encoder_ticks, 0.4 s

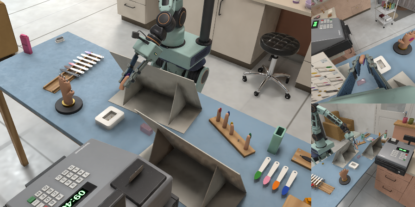R joints -10 9 22 124 101 -33 106, 552 152 258, 73 -12 -67, -19 -98 -2, 19. Torso joints 330. Base. Camera 1279 861 998, -61 -46 -65, -62 78 2
1932,2150,2297,3456,3203,1677,3258,19,330,0,0,2048

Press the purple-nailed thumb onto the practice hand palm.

1956,2248,2226,3310,3444,1524,3196,9,330,0,0,2048
